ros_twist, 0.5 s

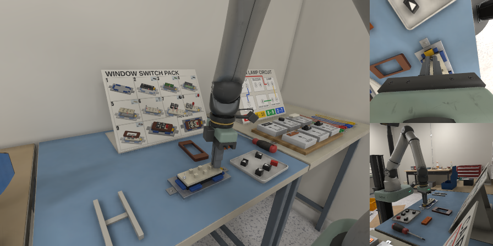R 425 -54 42, 0 0 -100, -93 37 0, 7. Camera 91 308 346, 76 -54 -36, -56 -82 6

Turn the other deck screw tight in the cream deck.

twist: {linear: {x: -0.001, y: 0.001, z: 0.000}, angular: {x: 0.00, y: 0.01, z: -1.29}}
gripper: {position: 0.022}
